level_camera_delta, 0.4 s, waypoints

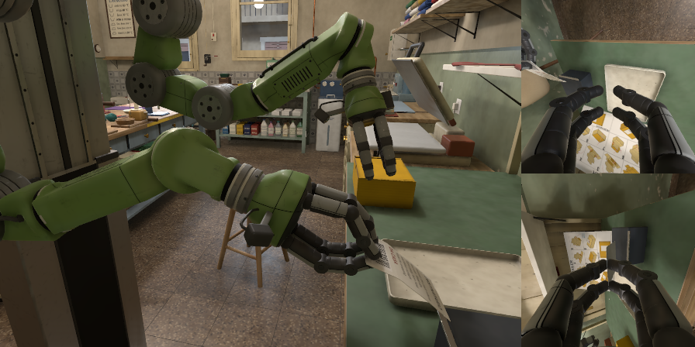R 126 216 347, 90 38 -23, -37 93 10, 0, tips 18 -6 146, 18 5 146, -18 6 146, -18 -5 146. L 211 187 558, 18 88 -43, 30 37 88, 13, tips 19 14 147, 18 -15 146, -18 -14 147, -18 15 146. Base. Camera 1218, 0 33 94, 100 0 0

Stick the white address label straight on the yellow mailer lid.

R500499504500500500500t500511495i500486493m500486493r500516491 L500500504500500500499t500500500i500500500m500500500r500500501 B491559503
